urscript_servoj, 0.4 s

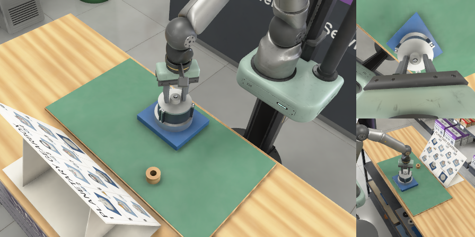R joints 10 17 -2 114 1 50 -67, 475 -87 124, -1 0 -100, 82 -57 -1, 40. Torso joints 502. Camera 1027 360 866, -51 -40 -76, -68 73 8
servoj([0.1724, 0.2992, -0.0286, 1.9849, 0.0128, 0.8640, -1.1724])
rq_move(162)
set_torso([0.502])

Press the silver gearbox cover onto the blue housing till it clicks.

servoj([0.1724, 0.2790, -0.0282, 1.9703, 0.0117, 0.9020, -1.1711])
